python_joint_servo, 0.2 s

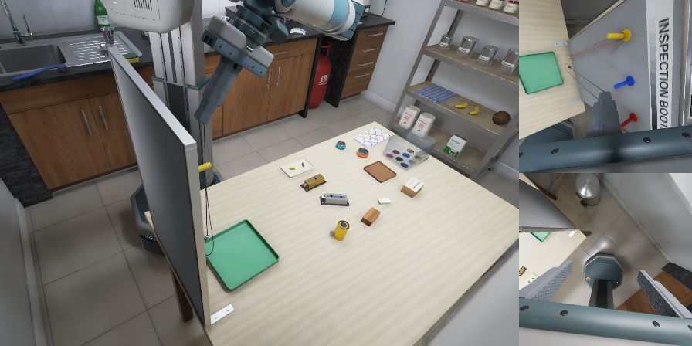R joints 119 9 -88 89 -61 97 -98, 520 52 650, 0 0 -100, 0 -100 0, 128. L joints 44 79 -28 108 -85 75 -104, 583 470 479, 44 -35 -83, 65 -51 56, 0. Torso joints 888. Camera 1044 713 796, -72 -18 -67, -31 95 7
right.servo_j([2.083, 0.163, -1.531, 1.560, -1.065, 1.690, -1.703])
right.gripper.move(0.128)
left.servo_j([0.763, 1.380, -0.487, 1.883, -1.476, 1.301, -1.810])
left.gripper.move(0.000)
torso.move(0.888)

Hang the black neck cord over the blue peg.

left.servo_j([0.783, 1.365, -0.481, 1.852, -1.482, 1.315, -1.820])
